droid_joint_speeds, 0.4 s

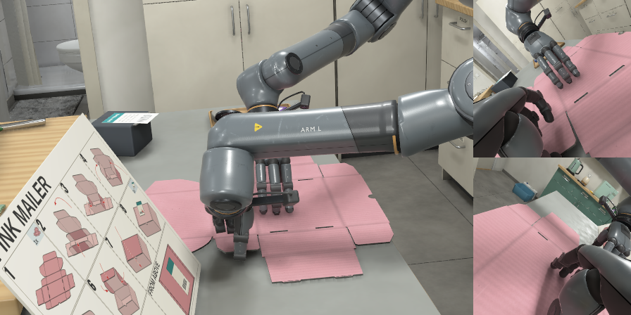R joints 27 34 -50 94 72 -57 -51, 482 -23 795, 2 6 -100, -1 100 6, 96, tips 17 -18 118, 29 106 123, 6 104 125, -18 107 121. L joints 30 29 -26 67 87 -73 -82, 564 151 794, 1 -21 -98, -2 98 -21, 25, tips 16 -17 108, 27 -75 109, 6 -44 75, -13 -40 66. Torso joints 727. Base. Camera 586 1177 1321, -2 -94 -35, -100 5 -7

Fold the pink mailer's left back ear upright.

[0.00, 0.00, 0.00, 0.00, 0.00, 0.00, 0.00, 0.00, -0.003, 0.000, 0.000, 0.000, 0.000, 0.000, 0.000, 0.006, 0.000, 0.000, 0.000, 0.000, 0.00, -0.01, 0.07, -0.05, 0.11, -0.05, -0.09, 0.89, 0.002, -0.002, -0.001, 0.000, 0.000, 0.000, 0.000, 0.000, 0.000, 0.000, 0.000, 0.000, 0.000, 0.000, 0.000, 0.000]
